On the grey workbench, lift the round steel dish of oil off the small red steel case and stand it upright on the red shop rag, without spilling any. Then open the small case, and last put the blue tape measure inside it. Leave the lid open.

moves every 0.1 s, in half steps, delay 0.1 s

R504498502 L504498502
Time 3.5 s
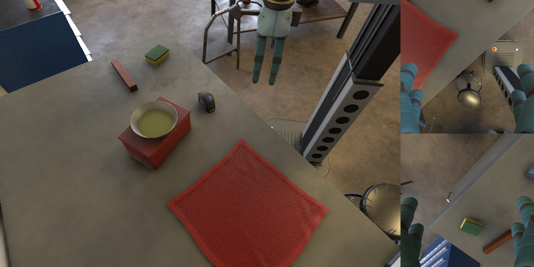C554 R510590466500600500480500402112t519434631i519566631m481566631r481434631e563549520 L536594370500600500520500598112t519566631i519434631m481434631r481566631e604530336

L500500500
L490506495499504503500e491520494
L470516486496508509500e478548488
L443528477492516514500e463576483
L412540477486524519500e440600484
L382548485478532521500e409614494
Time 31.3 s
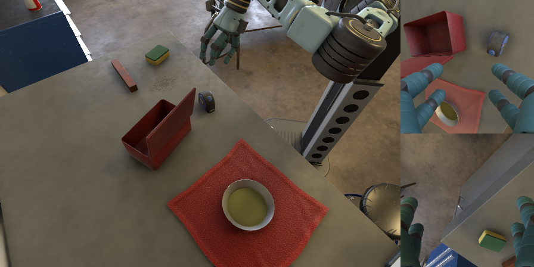C554 R514612485500600500480500402112t519434631i519566631m481566631r481434631e568575538 L508613396464590474563544564055t519536631i519464631m481464631r481536631e567573347

L472574520519530462500e480508513
L459584526517528463500
L461584525515524472500
L468580520512520478500
L481566515508512486500
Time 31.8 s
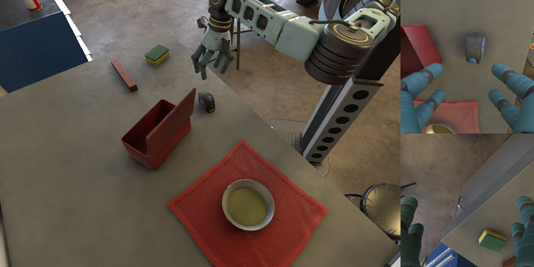C554 R514613486500600500480500402112t519434631i519566631m481566631r481434631e568575538 L503627400484598489582519554055t519536631i519464631m481464631r481536631e564575348

L491548508505508492500
L498528504
hold
hold
hold
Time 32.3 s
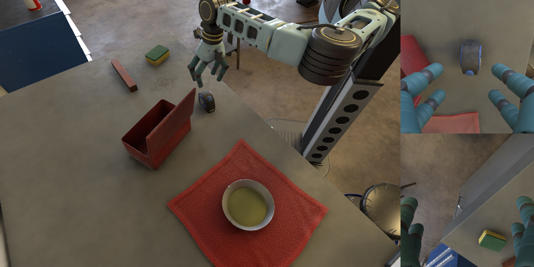C554 R514612486500600500480500402112t519434631i519566631m481566631r481434631e568575538 L501635401488599493585514550055t519536631i519464631m481464631r481536631e561578350

hold
hold
hold
L504498502
L502498503
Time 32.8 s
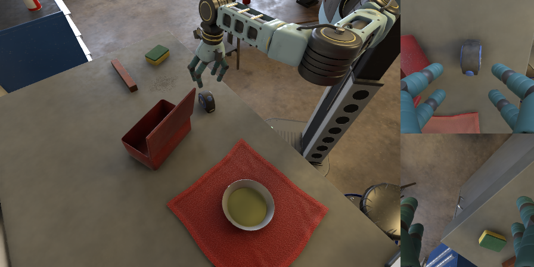C554 R514612486500600500480500402112t519434631i519566631m481566631r481434631e568575538 L501635401488599493585514550055t519536631i519464631m481464631r481536631e561578350

hold
hold
hold
hold
L501508502t500497500i500505500m500505500r500495500
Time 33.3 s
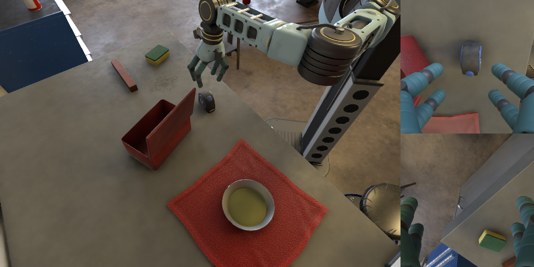C554 R514612486500600500480500402112t519434631i519566631m481566631r481434631e568575538 L501635401488599493585514550055t519536631i519464631m481464631r481536631e561578350

L501522502t500487498i500519497m500519497r500481497
L498544501500502500500t500494499i500508499m500508499r500492499
L498564501500504500500t500502500i500497500m500497500r500503500
L498580501t500506501
L498588501
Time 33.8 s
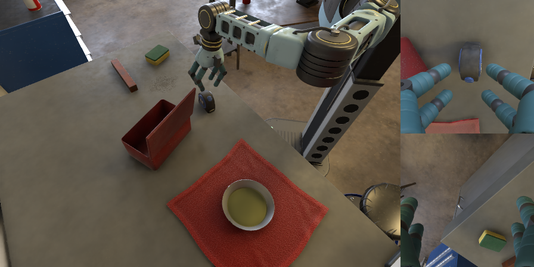C554 R514612486500600500480500402112t519434631i519566631m481566631r481434631e568575538 L500642401488599493586514549043t519531630i519471630m481471630r481528630e561579351

L500580500i500497501
L500568500e489514509
L503550501
L503534501
hold
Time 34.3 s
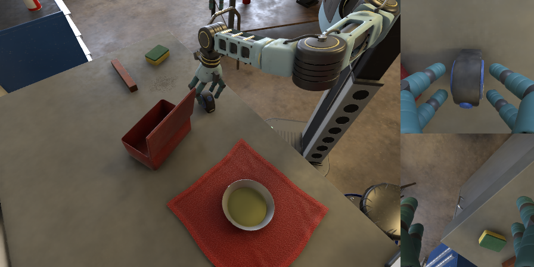C554 R514612486500600500480500402112t519434631i519566631m481566631r481434631e568575538 L500657401488599493586514549050t519533631i519467631m481467631r481533631e559583352

hold
hold
hold
hold
Lt500488500i500512500m500512500r500488500
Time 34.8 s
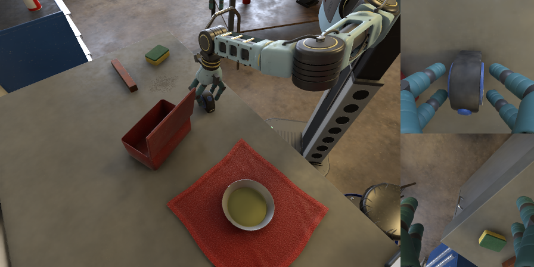C554 R514612486500600500480500402112t519434631i519566631m481566631r481434631e568575538 L500658401488599493586514549050t519533631i519467631m481467631r481533631e559583352

hold
Lt500488500i500512500m500512500r500488500
Lt500498499i500505498m500504499r500496499
Lt500489496i500519493m500517494r500483494
Lt500478491i500534483m500533484r500467484
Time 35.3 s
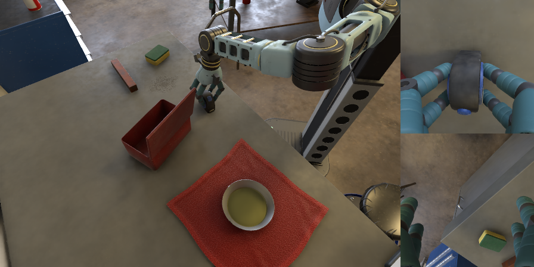C554 R514612486500600500480500402112t519434631i519566631m481566631r481434631e568575538 L500658401488599493586514549029t519522631i519477631m481477631r481523631e559583352

Lt500472486i500542475m500541475r500459475
L504498502m500540477
L504494502i500540476r500460476
L504486502m500539476
L506472501
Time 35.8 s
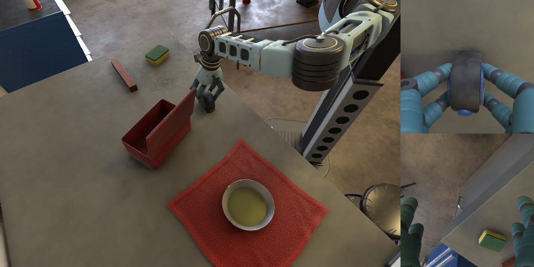C554 R514612486500600500480500402112t519434631i519566631m481566631r481434631e568575538 L500658401488599493586514549025t519520630i519479630m481479630r481521630e559583352

L506452498500498500500
L514430496498492501500
L522408491498484501500
L533396484499476503500
L540390477499466503500
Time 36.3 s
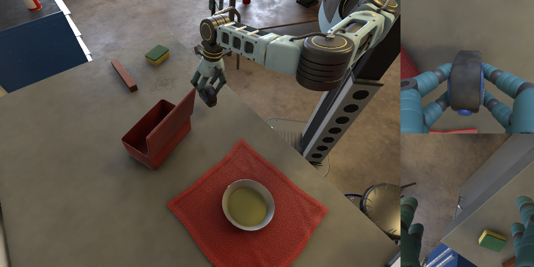C554 R514613486500600500480500402112t519434631i519566631m481566631r481434631e568575538 L502645400488599492583514554025t519520630i519479630m481479630r481521630e562581349

L529400475498462501500
L504414476497462502500
L465436482496466500500e481474522
L424458489497470502500e458474543
L396476493498476501500e441474564
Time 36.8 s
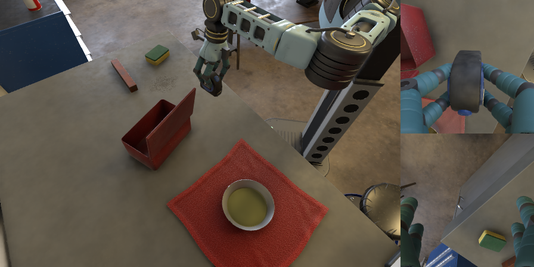C554 R514612486500600500480500402112t519434631i519566631m481566631r481434631e568575538 L503631396489599489570516570025t519520630i519479630m481479630r481521630e564578348

L380488490498480501500
L381494476499482503500
L391498458499486503500
L404502435498488504500
L420504415498492504500
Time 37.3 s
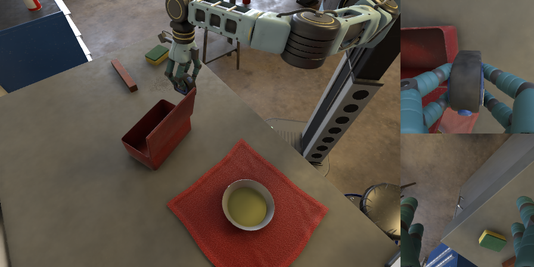C554 R514613486500600500480500402112t519434631i519566631m481566631r481434631e568575538 L479630390491599487560516579025t519520630i519479630m481479630r481521630e552575361

L434504407498494504500
L446504407499494503500
L456504419
L469502439
L483500461
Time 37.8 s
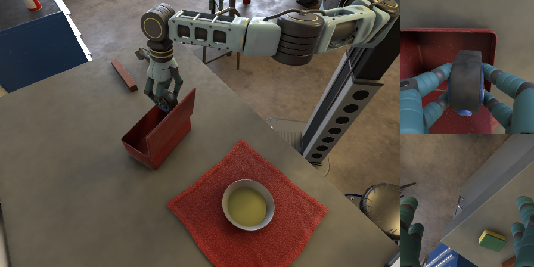C554 R514612486500600500480500402112t519434631i519566631m481566631r481434631e568575538 L468631375491599487556516581025t519520630i519479630m481479630r481521630e549577366

L493498481
hold
L503496498498498501500
hold
hold
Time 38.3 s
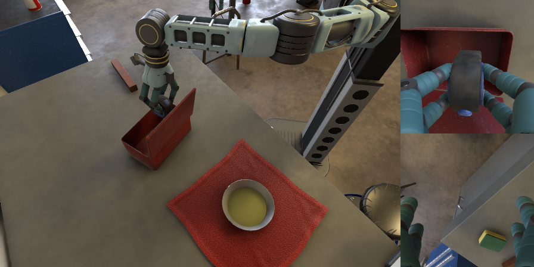C554 R514612486500600500480500402112t519434631i519566631m481566631r481434631e568575538 L466631371491599486556517581025t519520630i519479630m481479630r481521630e548578367

L504496502498500501500
hold
hold
L503506501
L502518496
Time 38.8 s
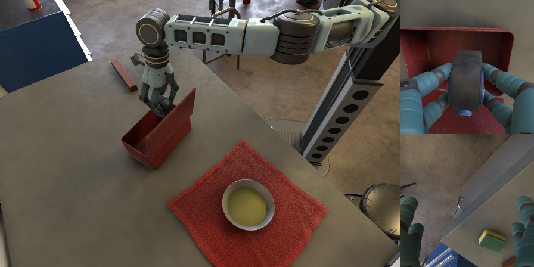C554 R514613486500600500480500402112t519434631i519566631m481566631r481434631e568575538 L466631371490598486556517581025t519520630i519479630m481479630r481521630e548578367

L499540491
L497560488
L494576487
L495584489
L497582492t500474488m500540476
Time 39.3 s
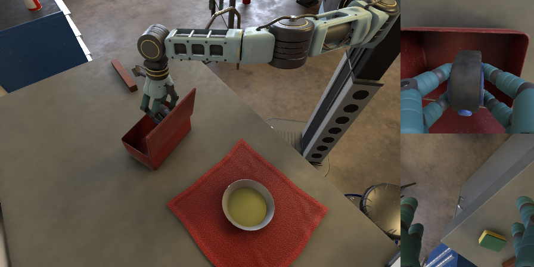C554 R514612486500600500480500402112t519434631i519566631m481566631r481434631e568575538 L465641369490598486556517581025t519520630i519479630m481479630r481521630e547582368

L500574493
L502560496
L503548498
L504532502
L504520502
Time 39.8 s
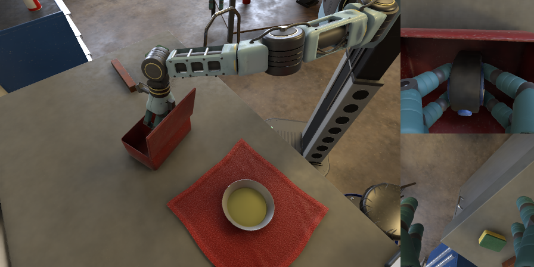C554 R514612486500600500480500402112t519434631i519566631m481566631r481434631e568575538 L464655367490598486556517581025t519520630i519479630m481479630r481521630e546588370

hold
hold
hold
hold
hold
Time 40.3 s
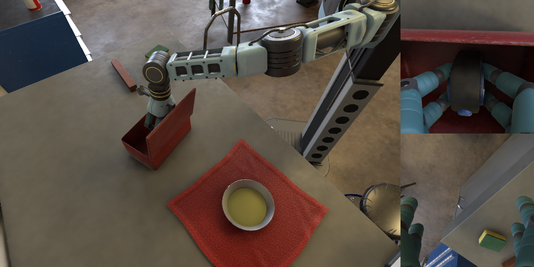C554 R514612486500600500480500402112t519434631i519566631m481566631r481434631e568575538 L464657368490598486556517581025t519520630i519479630m481479630r481521630e545590370

hold
L507496503
hold
hold
hold
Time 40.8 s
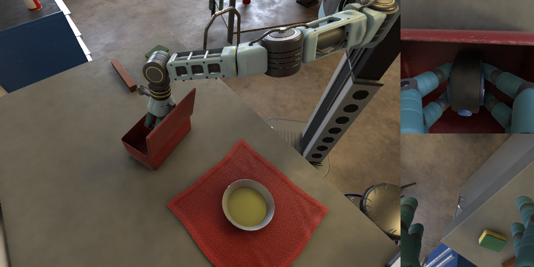C554 R514613486500600500480500402112t519434631i519566631m481566631r481434631e568575538 L464657368490598486556517581025t519520630i519479630m481479630r481521630e546589370

hold
L506498501t500486495i500523491m500522491r500478491
Lt500499500i500499500m500500499r500500499
Lt500502500i500498500m500498500r500502500
Lt500504500i500496500m500496500r500504500
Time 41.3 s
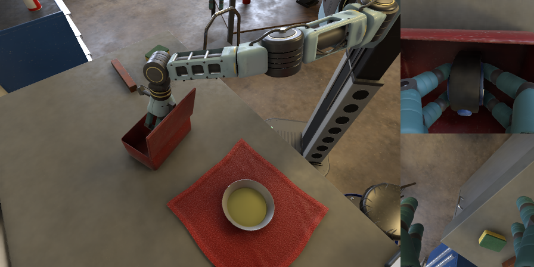C554 R514612486500600500480500402112t519434631i519566631m481566631r481434631e568575538 L464657368490598486556517581028t519521630i519477631m481477630r481522630e546589370

Lt500508500i500493500m500493500r500508500
Lt500509501i500493500m500492501r500508501
Lt500506501i500494500m500493501
Li500498501m500497501
L504494502i500499500
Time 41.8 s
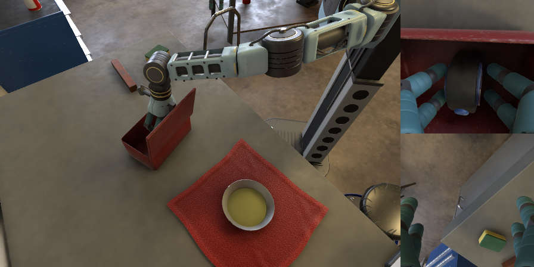C554 R514612486500600500480500402112t519434631i519566631m481566631r481434631e568575538 L464657368490598486556517581046t519531631i519469631m481468631r481530631e546589370

L503488501m500501500
L504474502
L505456504
L509434511
L513414518
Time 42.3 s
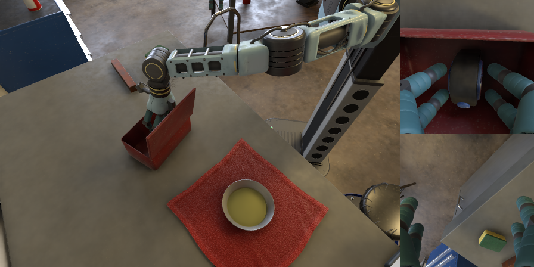C554 R514613486500600500480500402112t519434631i519566631m481566631r481434631e568575538 L464652368490598486556518581046t519531631i519468631m481469631r481531631e546587369

L515400531
L514392548e500450507
L510392572e494448525
L505396594
L501406603
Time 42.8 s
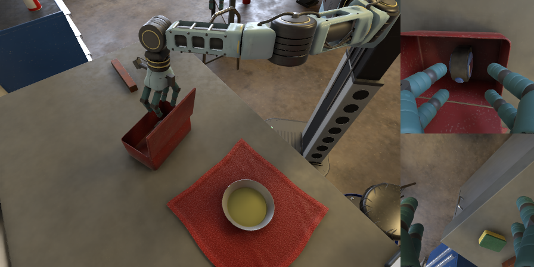C554 R514612486500600500480500402112t519434631i519566631m481566631r481434631e568575538 L466633377490598486556518581046t519531631i519468631m481469631r481531631e547578369

L499416603
L499432588
L499448569
L501466547
L503480527
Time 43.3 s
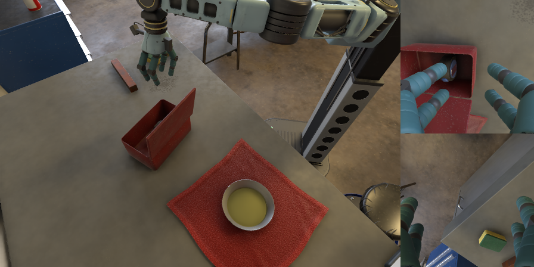C554 R514612486500600500480500402112t519434631i519566631m481566631r481434631e568575538 L465620393490598485556518581046t519531631i519468631m481469631r481531631e544573379

hold
hold
hold
hold
hold
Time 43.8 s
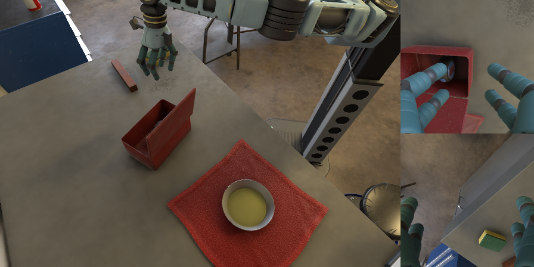C554 R514612486500600500480500402112t519434631i519566631m481566631r481434631e568575538 L465619395490598486556517581046t519531631i519468631m481469631r481531631e544572380

hold
hold
hold
hold
hold
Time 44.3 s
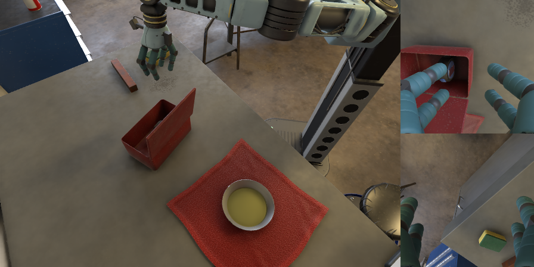C554 R514612486500600500480500402112t519434631i519566631m481566631r481434631e568575538 L465619395490598486556517581046t519531631i519468631m481469631r481531631e544572380

done
